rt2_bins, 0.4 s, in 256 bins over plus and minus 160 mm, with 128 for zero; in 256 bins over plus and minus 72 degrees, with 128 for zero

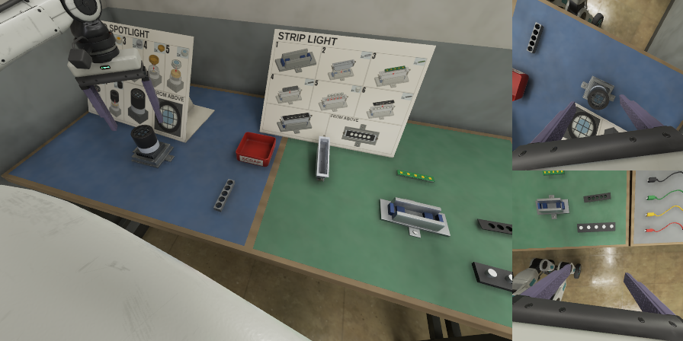R 351 -420 256, 0 0 -100, 0 -100 0, 128. L 412 535 131, 0 0 -100, -70 71 0, 105. Base. Head 28 50. Camera 138 36 496, 57 30 -77, 47 -88 0

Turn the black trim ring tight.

0 128 128 128 128 128 128 0 119 85 172 128 128 146 7 128 128 128 128 128
